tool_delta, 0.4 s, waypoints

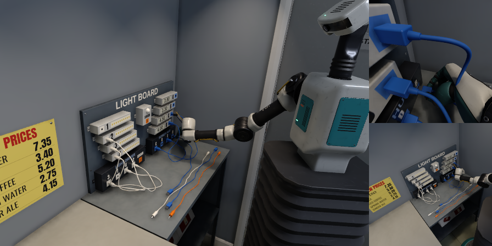R -4 655 1386, -51 81 30, 49 -2 87, 3, tips 13 34 124, 16 59 126, 6 45 63, -10 43 56, -22 42 51. Base. Camera 701, 2 38 93, 100 -6 0

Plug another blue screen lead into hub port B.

R496499497500500500498t505529487i505471486m500500500r500499500l500500500 B500500500
